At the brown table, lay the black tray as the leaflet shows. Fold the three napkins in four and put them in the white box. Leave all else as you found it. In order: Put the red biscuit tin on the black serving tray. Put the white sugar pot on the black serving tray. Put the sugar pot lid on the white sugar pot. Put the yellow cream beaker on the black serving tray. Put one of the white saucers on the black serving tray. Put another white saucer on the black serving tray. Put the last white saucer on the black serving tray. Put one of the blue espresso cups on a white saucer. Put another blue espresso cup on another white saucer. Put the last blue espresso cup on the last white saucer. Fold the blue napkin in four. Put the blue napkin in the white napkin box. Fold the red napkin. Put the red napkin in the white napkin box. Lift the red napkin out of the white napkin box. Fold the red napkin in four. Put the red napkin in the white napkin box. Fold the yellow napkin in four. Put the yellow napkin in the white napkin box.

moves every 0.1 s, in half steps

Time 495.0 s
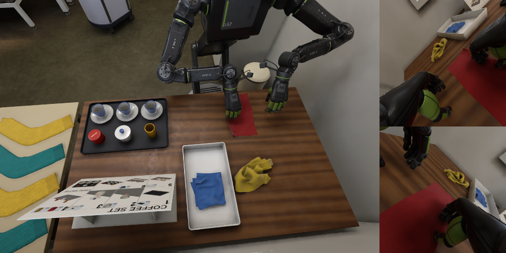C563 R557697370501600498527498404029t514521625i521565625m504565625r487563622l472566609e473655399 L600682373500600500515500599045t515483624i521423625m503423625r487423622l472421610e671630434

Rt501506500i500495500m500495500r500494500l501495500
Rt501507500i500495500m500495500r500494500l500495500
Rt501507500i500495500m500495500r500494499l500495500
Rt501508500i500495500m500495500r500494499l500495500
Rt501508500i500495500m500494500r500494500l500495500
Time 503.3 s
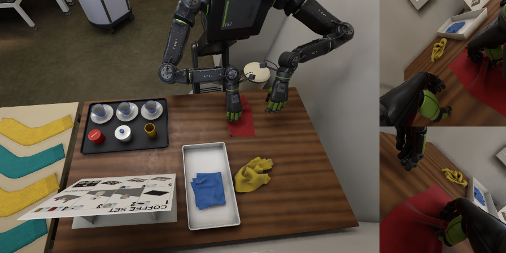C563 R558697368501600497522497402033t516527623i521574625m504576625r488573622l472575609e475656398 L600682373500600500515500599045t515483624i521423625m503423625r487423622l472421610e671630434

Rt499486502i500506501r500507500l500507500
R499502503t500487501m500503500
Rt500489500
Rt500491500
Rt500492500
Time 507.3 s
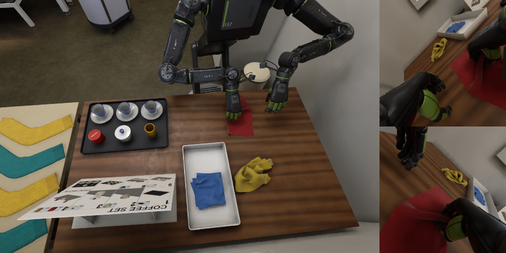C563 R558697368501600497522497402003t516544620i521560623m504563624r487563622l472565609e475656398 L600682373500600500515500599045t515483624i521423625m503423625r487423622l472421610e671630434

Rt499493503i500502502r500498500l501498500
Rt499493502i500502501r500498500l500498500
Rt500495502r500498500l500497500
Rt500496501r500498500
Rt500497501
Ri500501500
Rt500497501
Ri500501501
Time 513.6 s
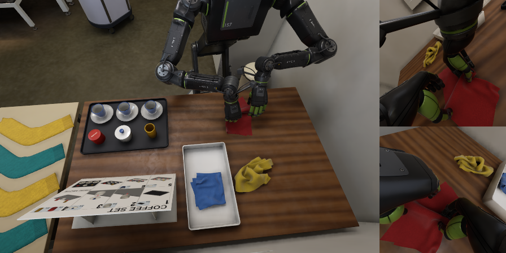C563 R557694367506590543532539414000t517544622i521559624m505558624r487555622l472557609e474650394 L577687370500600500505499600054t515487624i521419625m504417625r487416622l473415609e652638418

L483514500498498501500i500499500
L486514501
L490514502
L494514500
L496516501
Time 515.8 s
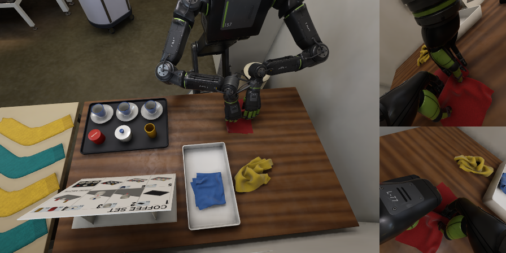C563 R557694367506590543532539414000t517544622i521559624m505558624r487555622l472557609e474650394 L573696369500600500504500600039t515482624i521428625m504429625r487428622l473425609e648643418

Lt500495500i500504500m500504500r500506500l500504500
Lt500495500i500504500m500504500r500506500l500504500
Lt500495500i500504500m500504500r500506500l500504500
Lt501494500i500504500m500504500r500506500l500505500
Lt501494500i500505500m500504500r500506500l500505500
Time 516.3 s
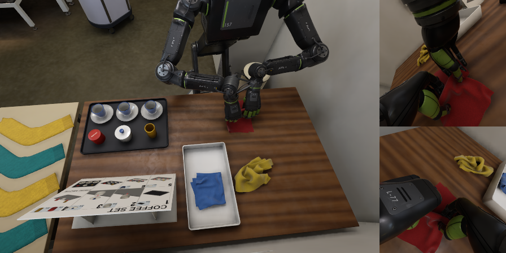C563 R557694367506590543532539414000t517544622i521559624m505558624r487555622l472557609e474650394 L573696369500600500504500600027t514476625i521433625m504435625r487438622l473431609e648643418

Lt501494500i500505500m500504500r500506500l500505500
Lt500494500i500505500m500504500r500506500l500505500
Lt500494500i500505500m500504500r500506500l500505500
Lt500493499i500505500m500504500r500506500l500505500
Lt500493500i500506500m500504501r500506499l500505500
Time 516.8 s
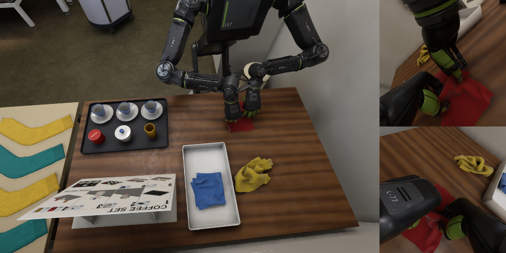C563 R557694367506590543532539414000t517544622i521559624m505558624r487555622l472557609e474650394 L573696369500600500504500600013t515469625i521440626m504441625r487448622l472440609e648643418

Lt500494500i500506500m500504501r500505499l500506500
Lt500494500i500507500m500505500l500506500
Lt501493499i500507499m500506499l500506500
Lt501493499i500508498m500506499l500506500
Lt500493500i500507498m500505500
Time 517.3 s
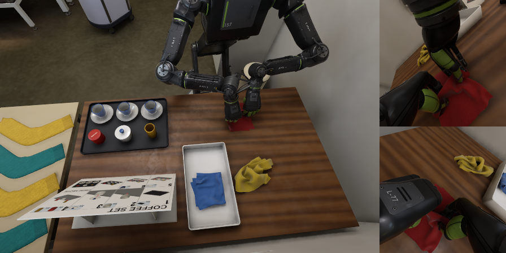C563 R557694367506590543532539414000t517544622i521559624m505558624r487555622l472557609e474650394 L573696369500600499504501600001t515463625i521447626m504448626r487453621l472449610e648643418

Lt500498499i500503499m500506499
Lt501489496i499507497m500503498
Lt502480493i499512496m500506497
Lt503472489i498515494m501507496
hold
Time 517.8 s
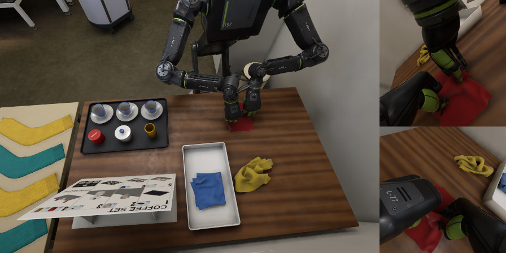C563 R557694367506590543532539414000t517544622i521559624m505558624r487555622l472557609e474650394 L573695369500600500504500600000t514463625i521448626m504449626r487453621l472451610e648643418

hold
Li501516494
hold
hold
Li495513494
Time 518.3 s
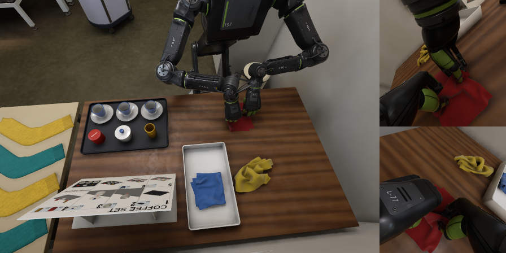C563 R557694367506590543532539414000t517544622i521559624m505558624r487555622l472557609e474650394 L573695369500600500504500600000t515463625i526451625m505449626r487453621l472451610e648643418

hold
hold
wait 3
L501500504
R500496500 L501498504
R501492502 L503494501
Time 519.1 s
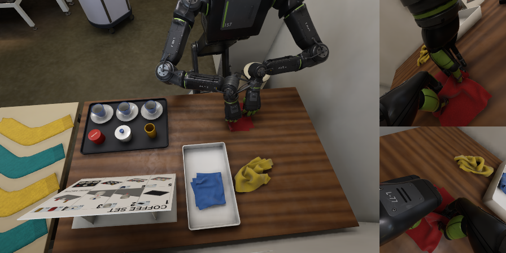C563 R557694367506590543532539414000t517544622i521559624m505558624r487555622l472557609e474650394 L573695369500600500504500600000t514462625i524449626m505449626r487453621l472451610e648643418

R499490503 L503490501
R499490503 L501486502
R499488503 L501482502
R500486500 L501480502
R500484500 L501478502e504484494
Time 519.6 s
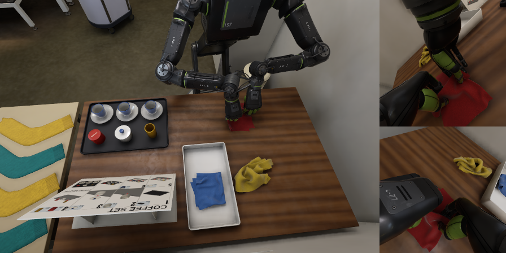C563 R557692367506590543532539414000t517544622i521559624m505558624r487555622l472557609e474649393 L573692369500600500504500600000t514462625i524449626m505448626r487453621l472451610e648642418

R499480503 L501476502499500503500
R499476503498500501500 L501474504497502503500
R499474503496500500500 L501470504496502501500
R499470503 L501468502496502501500
R499468503496500501500 L501468502495502504500
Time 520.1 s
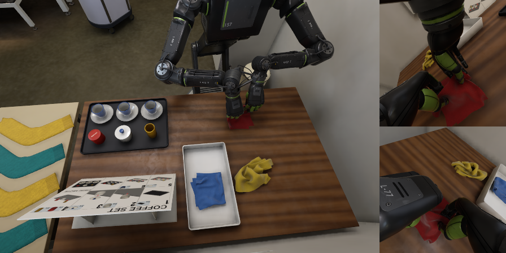C563 R557686367506591541532537413000t517544622i521559624m505558624r487555622l472557609e474647392 L573685369498600497505503600000t514462625i524449626m505448626r487453621l472451610e650639417

R501468502496498501500 L503468503495502504500
R501468502496498501500 L503466503495502504500
R499468503496500500500 L501466502495504504500
R499468503 L501468502495504504500
R499468503496500501500 L501466504495502504500e511482500
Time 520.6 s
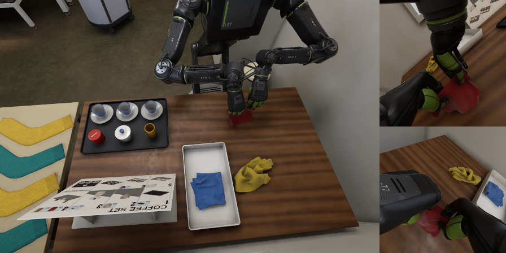C563 R557677367506592538533534412000t517544622i521559624m505558624r487555622l472557609e474643390 L573676369494600493508508599000t514461625i524449626m505448626r487453621l472451610e652636418

R500468504496500501500 L503466503497502503500
R499468503496500500500 L503468501497504503500
R499468503496500500500 L501468502495504504500
R499470503 L501470504495502504500
R499474503498500501500 L501472504497502503500
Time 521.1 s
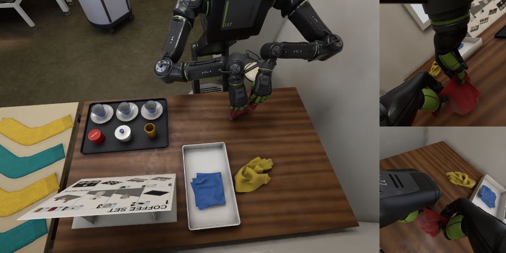C563 R557669368506594534533531411000t517544622i521559624m505558624r487555622l472557609e475640388 L573668370490599489510512599000t514461625i524449626m505448626r487453621l472451610e655632418

R499478503496500501500 L503478501497502503500
R499484503 L503482501
R501488502 L501486502
R500492500
R498496501 L499496503
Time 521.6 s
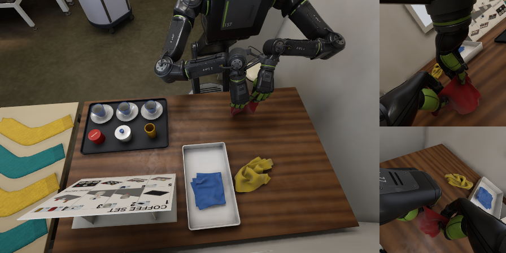C563 R557665368505594533532529410000t517544622i521559624m505558624r487555622l472557609e476638387 L574664369488599488510513599000t514461625i524448626m505448626r487453621l472451610e656631418

hold
hold
L501498504
hold
hold
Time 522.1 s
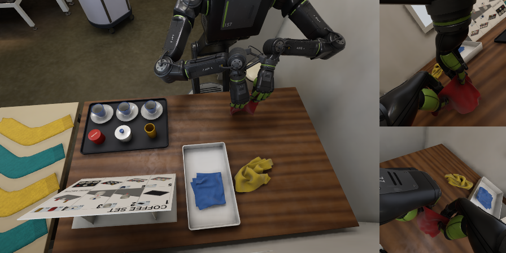C563 R557665368505594533532529410000t517544622i521559624m505558624r487555622l472557609e476638387 L573663370488599488510513599000t514461625i524448626m505448626r487453621l472451610e656630418

hold
hold
hold
hold
hold
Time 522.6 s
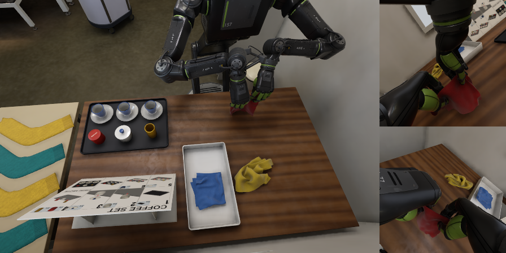C563 R557665368505594533532529410000t517544622i521559624m505558624r487555622l472557609e476638387 L573663370488599488510513599000t514461625i524448626m505448626r487453621l472451610e656630418

hold
hold
hold
hold
hold
hold
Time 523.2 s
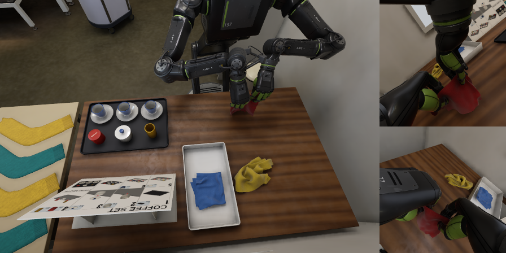C563 R557665368505594533532529410000t517544622i521559624m505558624r487555622l472557609e476638387 L573663370488599488510513599000t514461625i524448626m505448626r487453621l472451610e656630418

B502496499
B507487496
B513475493
B519463490
B524454488
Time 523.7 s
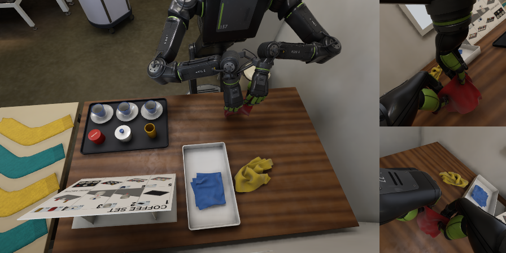C563 R547665361505594532531529409000t517544622i521559624m505558624r487555622l472557609e465638382 L563663363488598488512514598000t514461625i524448626m505448626r487453621l472451610e645631409

B527449486
B527448485
L504498505498500501500 B526450486
B524455488
B519463490
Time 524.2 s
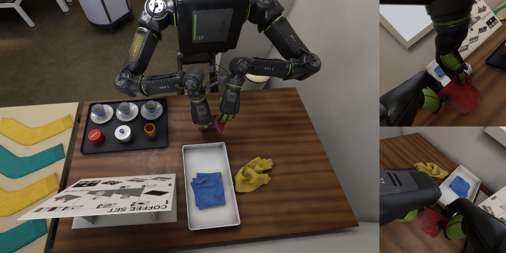C563 R514665342508594532526530408000t517544622i521559624m505558624r487555622l472557609e435638367 L531664342488599488517514597000t514461625i524448626m505448626r487453621l472451610e617631385

B514474492
L509496505 B507486496
hold
hold
hold
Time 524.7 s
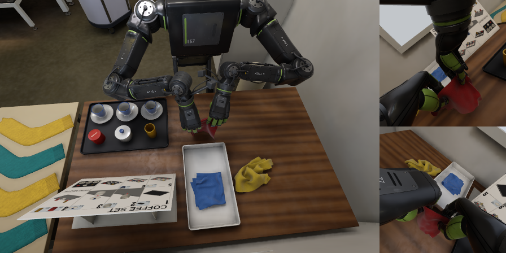C563 R507665338508594532525529408000t517544622i521559624m505558624r487555622l472557609e428638364 L524663338487598488519514597000t514461625i524448626m505448626r487453621l472451610e610631380

hold
hold
hold
hold
hold
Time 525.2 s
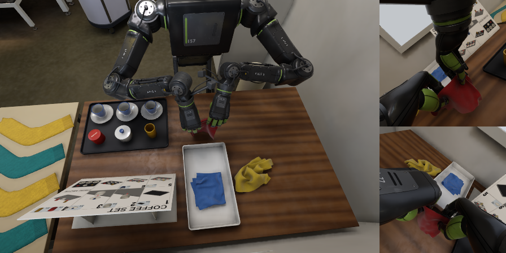C563 R506665337508594532525530408000t517544622i521559624m505558624r487555622l472557609e427638364 L523664338487599488519514597000t514461625i524448626m505448626r487453621l472451610e610631379

L501498504
R501498502 L501498502
hold
hold
hold
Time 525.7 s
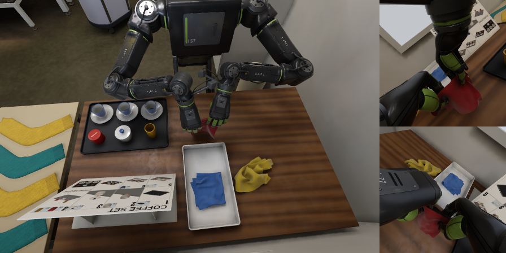C563 R507665337508594532524530408000t517544622i521559624m505558624r487555622l472557609e428638364 L523664338487598488519514597000t514461625i524449626m505448626r487453621l472451610e610631379

hold
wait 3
R499498498 L500498500
R500500496 L500500496
R501500491 L503500490
R501500487 L503500486501500502500
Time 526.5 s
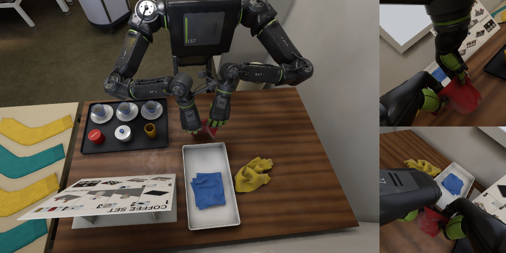C563 R507666336508594532524530408000t517544622i521559624m505558624r487555622l472557609e428638364 L523664336487599488519514597000t514461625i524449626m505448626r487453621l472451610e610631379

R503502480499498503500 L505502481
R502504473 L506502476501502502500
R503504471499498503500 L505502470499502503500
R503504469 L505504468499502503500
R504504466499498503500 L506504467
